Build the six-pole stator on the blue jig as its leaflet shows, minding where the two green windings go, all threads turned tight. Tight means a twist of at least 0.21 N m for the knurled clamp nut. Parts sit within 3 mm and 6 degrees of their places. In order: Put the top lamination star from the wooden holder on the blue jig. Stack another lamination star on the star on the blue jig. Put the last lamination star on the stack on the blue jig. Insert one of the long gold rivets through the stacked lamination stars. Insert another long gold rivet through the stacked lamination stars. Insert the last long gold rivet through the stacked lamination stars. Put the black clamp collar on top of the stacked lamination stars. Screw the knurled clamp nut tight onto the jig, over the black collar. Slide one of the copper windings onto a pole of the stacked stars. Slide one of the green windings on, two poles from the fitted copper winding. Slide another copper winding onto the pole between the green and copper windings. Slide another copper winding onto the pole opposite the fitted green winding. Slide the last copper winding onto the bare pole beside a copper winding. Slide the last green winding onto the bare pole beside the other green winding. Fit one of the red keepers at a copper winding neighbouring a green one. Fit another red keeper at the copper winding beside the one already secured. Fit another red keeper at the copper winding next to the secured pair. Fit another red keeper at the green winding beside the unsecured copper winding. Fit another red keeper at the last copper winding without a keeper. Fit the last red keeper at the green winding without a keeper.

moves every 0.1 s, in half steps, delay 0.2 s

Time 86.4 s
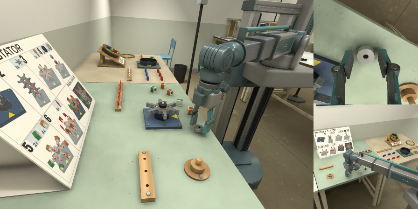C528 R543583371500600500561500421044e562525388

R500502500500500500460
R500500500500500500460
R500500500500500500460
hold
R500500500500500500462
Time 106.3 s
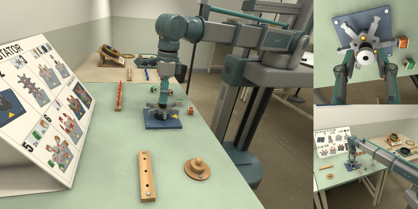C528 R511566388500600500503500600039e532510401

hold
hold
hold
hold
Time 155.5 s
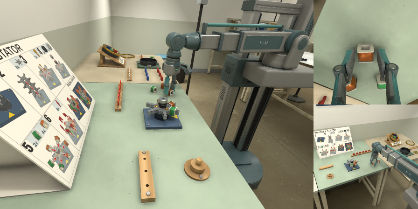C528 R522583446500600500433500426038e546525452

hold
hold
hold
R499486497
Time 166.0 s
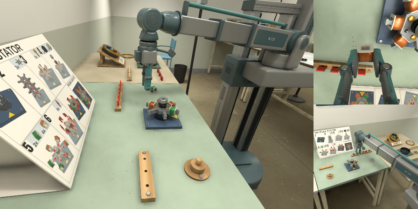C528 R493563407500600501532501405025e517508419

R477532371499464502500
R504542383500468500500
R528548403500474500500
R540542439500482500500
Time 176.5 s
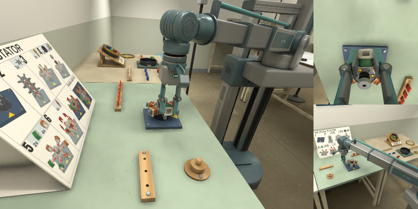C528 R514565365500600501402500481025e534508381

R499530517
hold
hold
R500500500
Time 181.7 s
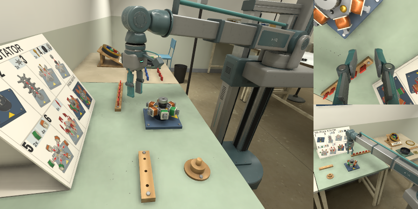C528 R483563392500600500451500413031e505508403

R439528552502430501500
R458518540500452500500
R479510523500472500500
hold
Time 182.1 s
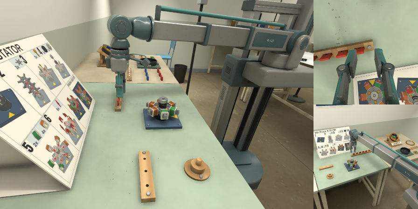C528 R469570403500600500501500400031e493514413

hold
hold
hold
R500516500
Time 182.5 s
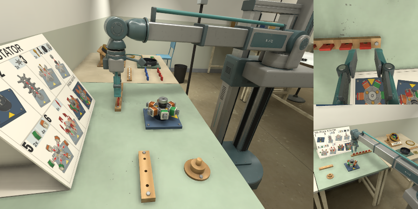C528 R467571406500600500514500401031e490515415

R500532500
R500544500499500502500
R500542500
R500528500
hold
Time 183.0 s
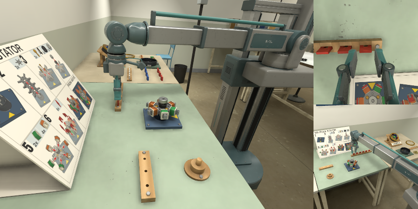C528 R467575406500600500514500401031e490519415

hold
R500500500500500500469
hold
hold
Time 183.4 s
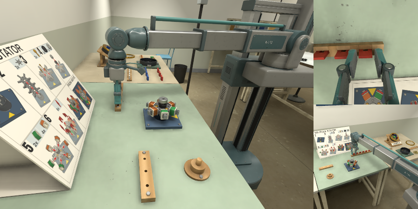C528 R467579406499600500514500401031e490522415

hold
hold
hold
hold
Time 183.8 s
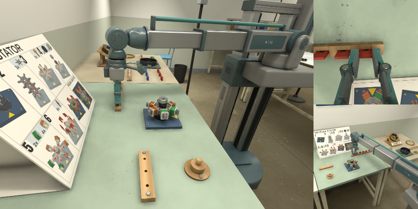C528 R467579406499600500514500401023e490522415

hold
R500486500
R503468499
R517448488500494500500
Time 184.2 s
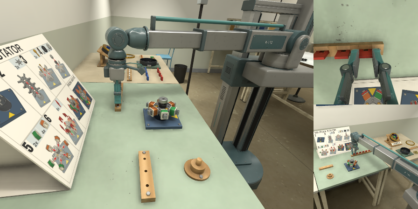C528 R467579406499600500514500401023e490522415

R536438473501486498500
R563440452500474500500
R585448433500464500500
R601464423500458500500
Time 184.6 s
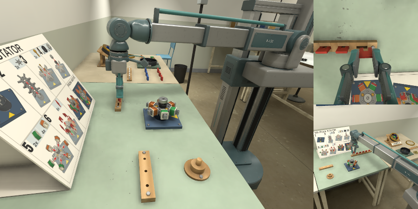C528 R470570403499600500519500402023e493515414

R605474418501454498500
R602486421501454498500
R595492426501456498500
R575500441500464500500
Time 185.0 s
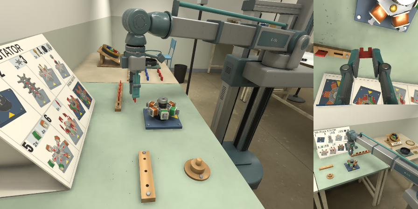C528 R487564390499600500542500409023e507509403

R554504458500474500500
R528504477
hold
R503502497499498497500
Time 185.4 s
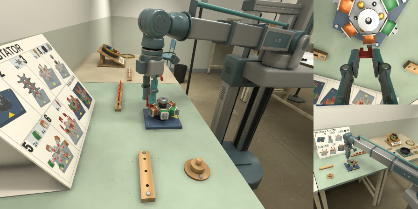C528 R499564381499600500560501420023e520509394

hold
hold
R500500500500500500500
R500502500
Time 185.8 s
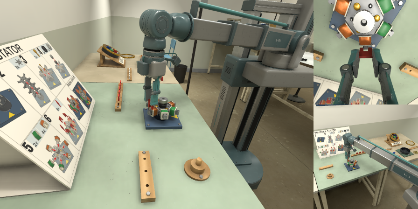C528 R500564380500600500561500421023e521509393

R500506500499500502500
R500510500
R500510500
R500512500
R500512500
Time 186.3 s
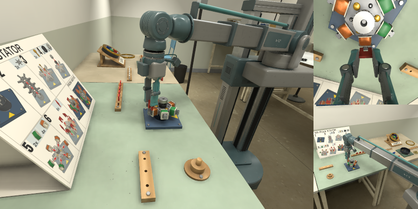C528 R500565380500600500561500421023e521510393

R500512500
R500512500
R500512500
R500512500
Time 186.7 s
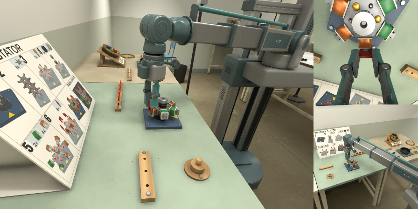C528 R500567380500600500561500421023e521511393

R500512500
R500512500
hold
R498506499
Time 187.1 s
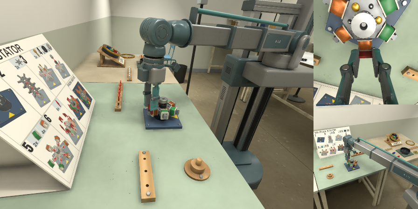C528 R500569380500600500561500421023e521513393

hold
hold
R500502500500500500510
R500502500500500500508
hold
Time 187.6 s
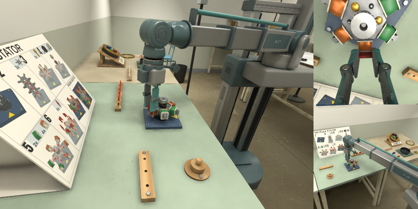C528 R500570380500600500561500421023e521514393

hold
hold
hold
hold
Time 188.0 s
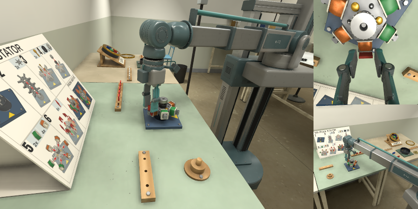C528 R500570380500600500561500421031e521514393

hold
R500488500
R500474500
R499460502
R495454506500502500500
R479462521500508500500
R463478538500514500500
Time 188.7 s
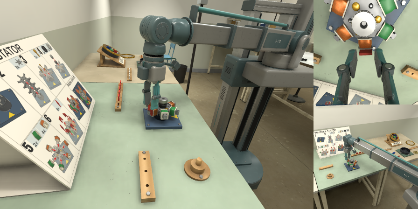C528 R500567380500600500561500421031e521511393

R442496560500522500500
R427510575500528500500
R418520586500534500500
R414524589501536498500
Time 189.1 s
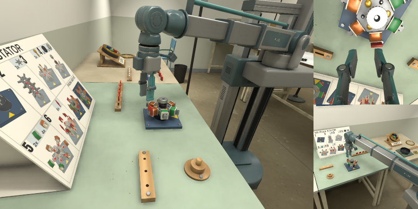C528 R494562385500600500555500417031e516507398

R416528589503536499500
R416528589503536499500
R420528585500534500500
R429524575500532500500
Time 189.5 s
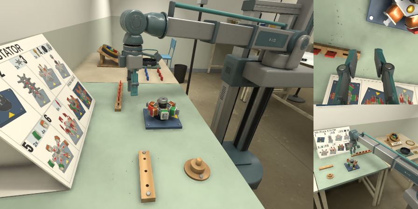C528 R480566400500600500537500407031e503510411

R445520559500526500500
R460514541502518501500
R477508522
R491504511500504500500
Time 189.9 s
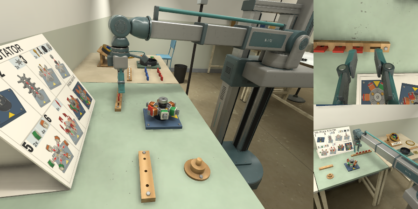C528 R468570414501600500519500402031e491514422

hold
R500500500
hold
hold
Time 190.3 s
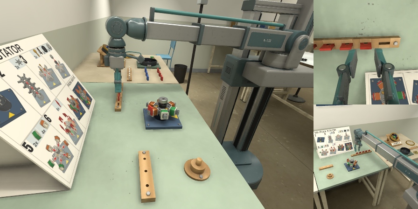C528 R465571417501600500514500401031e488515425

R500516500
R500532500501500503500
R500544500
R501540498
R500528500
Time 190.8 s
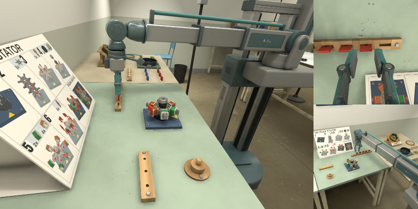C528 R465574417500600500514500401031e488517425

hold
hold
R500500500500500500469
hold
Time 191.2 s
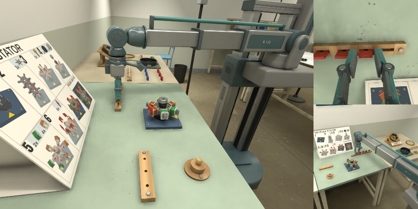C528 R465579417500600500514500401031e489522424

hold
hold
hold
hold
